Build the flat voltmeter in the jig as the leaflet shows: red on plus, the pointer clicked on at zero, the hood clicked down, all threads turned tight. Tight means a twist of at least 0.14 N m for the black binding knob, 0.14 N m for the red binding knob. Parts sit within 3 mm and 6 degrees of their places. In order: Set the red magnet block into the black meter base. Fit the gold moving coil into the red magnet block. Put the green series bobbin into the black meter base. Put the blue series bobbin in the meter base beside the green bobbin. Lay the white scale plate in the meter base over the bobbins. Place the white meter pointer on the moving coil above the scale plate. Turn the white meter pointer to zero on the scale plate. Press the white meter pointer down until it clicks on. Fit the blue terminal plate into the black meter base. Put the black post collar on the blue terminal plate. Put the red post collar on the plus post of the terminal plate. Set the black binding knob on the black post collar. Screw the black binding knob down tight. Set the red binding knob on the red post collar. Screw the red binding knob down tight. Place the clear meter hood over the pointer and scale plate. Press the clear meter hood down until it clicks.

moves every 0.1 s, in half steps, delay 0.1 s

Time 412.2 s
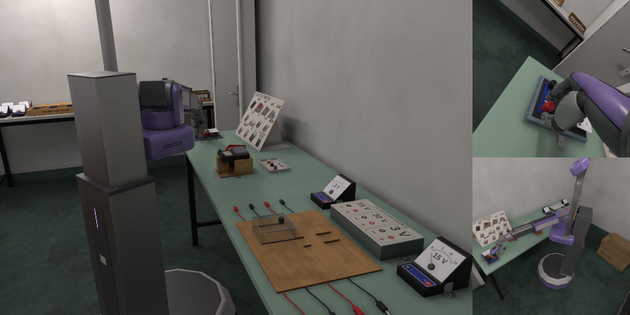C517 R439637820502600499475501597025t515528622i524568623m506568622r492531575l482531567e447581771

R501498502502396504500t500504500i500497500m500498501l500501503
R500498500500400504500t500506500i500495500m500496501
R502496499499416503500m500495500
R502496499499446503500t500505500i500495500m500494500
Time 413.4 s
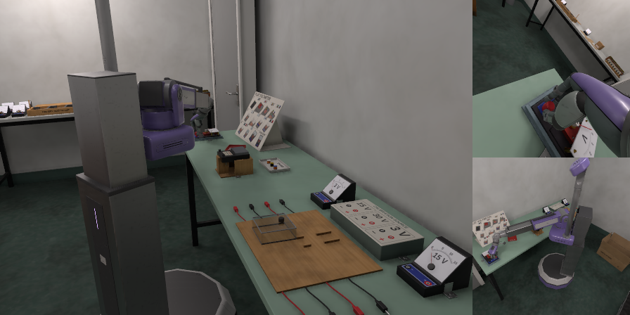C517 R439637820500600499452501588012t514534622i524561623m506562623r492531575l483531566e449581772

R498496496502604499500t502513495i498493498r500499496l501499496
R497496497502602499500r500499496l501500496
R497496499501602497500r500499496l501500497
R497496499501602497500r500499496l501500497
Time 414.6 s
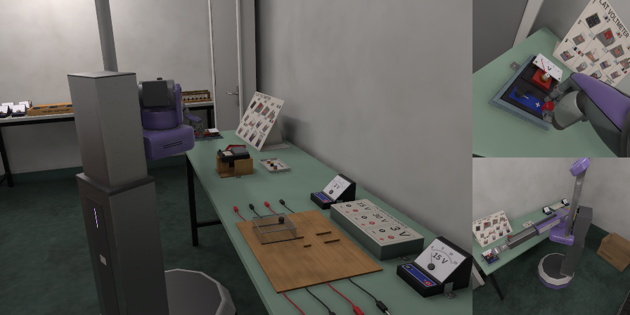C517 R439637821500600500600500509014t515533622i524562623m506563623r492528566l483531557e413582790

R501496497500476500500i500501500m500501500
R501496497500442500500t500499500i500501500m500501500
R500496496500416500500t500497500i500504500m500504500
R500498496500402500500t500496499m500504499
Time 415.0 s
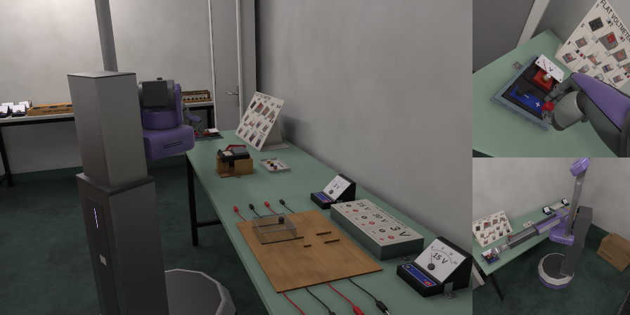C517 R439637821500600499594500534017t515532622i524564623m506565623r492528567l483530558e416581781

R501498497501398502500r500500502l500500502
R501498497501394502500t500498500m500501500r499501506l500501505
R503496497503394501500r499501506l500502509
R503496497503398501500r499501505
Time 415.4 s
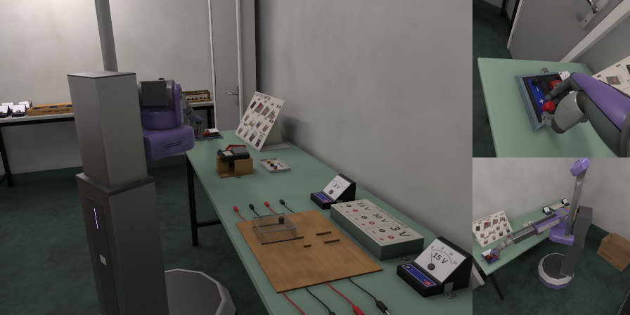C517 R438637820501600498548501588024t515528621i524567623m506568623r492529571l483530561e430581769

R504496498503400501500r500501503l499501505
R504498500503398501500r500501503
R504498500501396502500l500501502
R502498499502394504500r500501502l500501502
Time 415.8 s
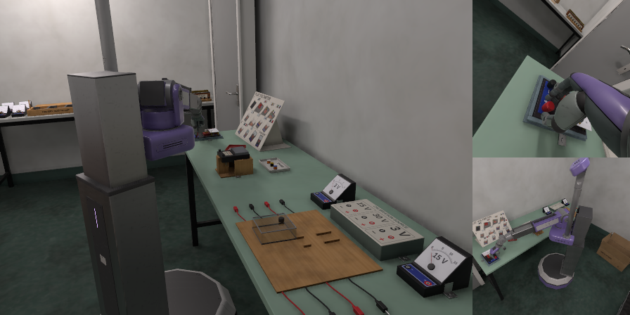C517 R439637820502600499478501598024t515528622i524567623m506568623r492530576l482532567e446581771

R500496500502396504500t500502500i500499500m500497500r500501502l500501503
R500496500501400502500t500505500i500497500m500494500l500500503
R503496501499410503500
R502496499499438503500t500504500i500497500m500494500
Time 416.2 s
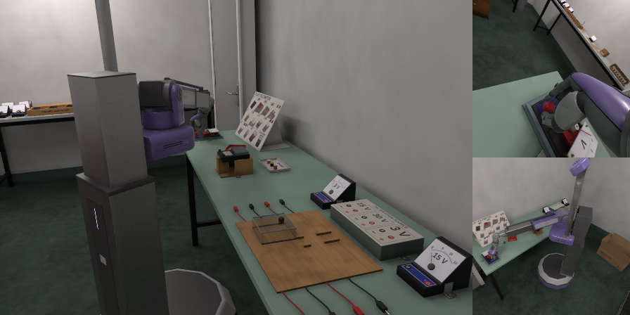C517 R439637820501600501420501559019t515531622i524565623m506564623r492531578l482532570e459581784

R502496499499466503500t500499500i500497500m500499500
Ri500497500
Ri500496500
R501498497500500500500i500496499
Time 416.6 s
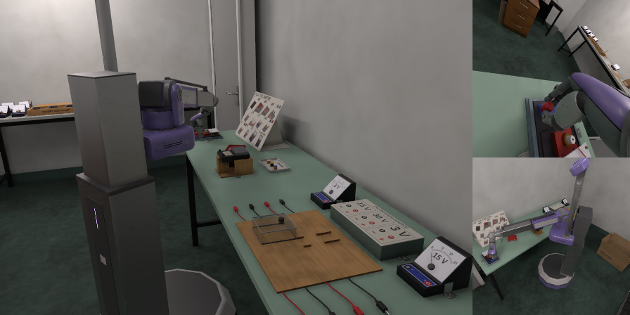C517 R439637821500600501409500540017t515530622i524562623m506563624r492531579l482532571e461582788

Rt500505499i499499500m500496499r500500499
R501498497500502500500t501510497i499497499m500494497r500499496l501500497
R501498497500510500500t501510497i499496499m500494497l502499496
R499496498500526500500i499495499m500494498r500499496
R498496496500554500500r500499496l502499496
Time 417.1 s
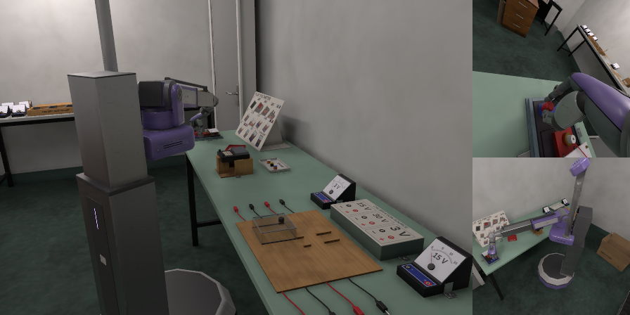C517 R439637821500600500411500545014t515533621i524561623m506562623r492531576l483532567e460582786

R498496496500580500500r500499496l501499496
R500496496500596500500t501509497m500494498r500499496l501499496
R498498496502602499500t502511497i499495499m500493497r500499496l501499496
R498498496501604497500t502512496m499492497r500499496l501500497
